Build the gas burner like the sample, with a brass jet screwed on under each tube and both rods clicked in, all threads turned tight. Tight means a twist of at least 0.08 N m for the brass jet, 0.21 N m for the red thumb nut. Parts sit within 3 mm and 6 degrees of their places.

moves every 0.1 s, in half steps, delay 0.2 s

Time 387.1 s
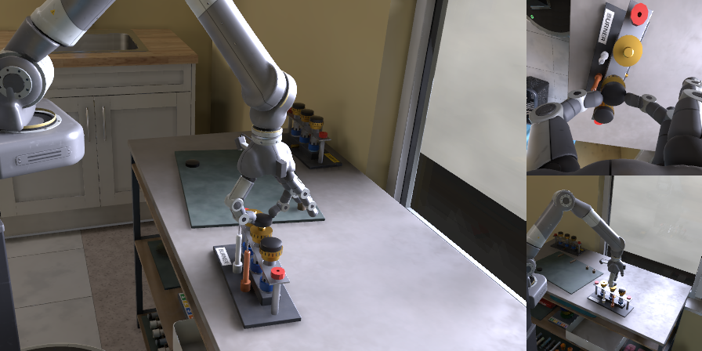C525 R513651519501600501584498554034t500469658i530616665m500527661r470610669e447519558

R500510500
R500510500
R500510500
R500510500
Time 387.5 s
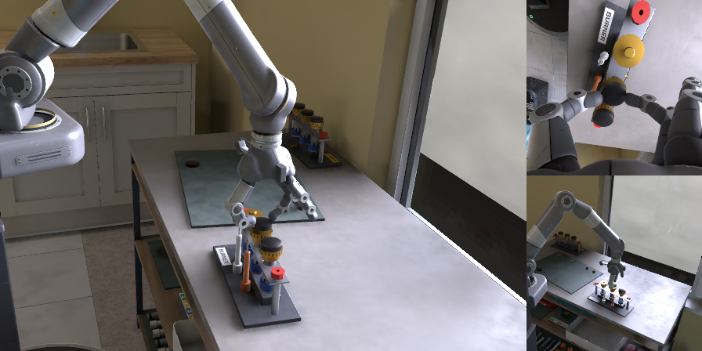C525 R514653519502600501584498554034t500469658i530616665m500527661r470610669e448520558

R500510500
R500508500
R500498500
hold
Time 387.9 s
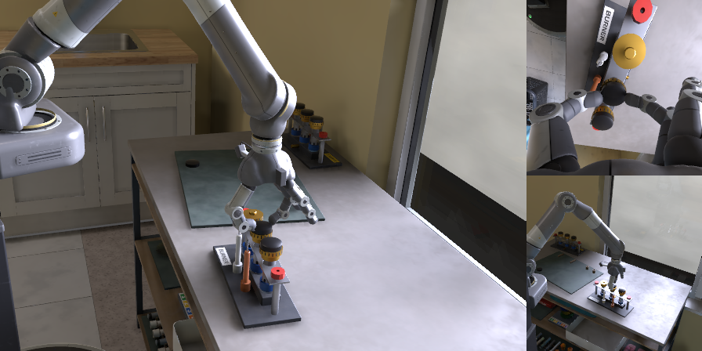C525 R514655519502600501584498554034t500469658i530616665m500527661r470610669e449521558

R500500500
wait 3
Rr500499500
R498498500t500501499m500498499
R498496500t500499500m500501500r500501500
R500492500t500498500m500502500
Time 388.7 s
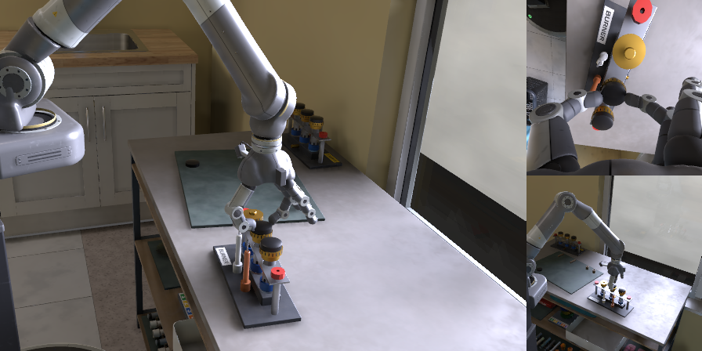C525 R513654519502600501584498554034t500469658i530616665m500527661r470608669e448521558

R496480510t500496500m500504500
R492470525t500495501m500505500
R480482558t500493502i500504497m500508502r500505496
R469504588t500495502i500506495
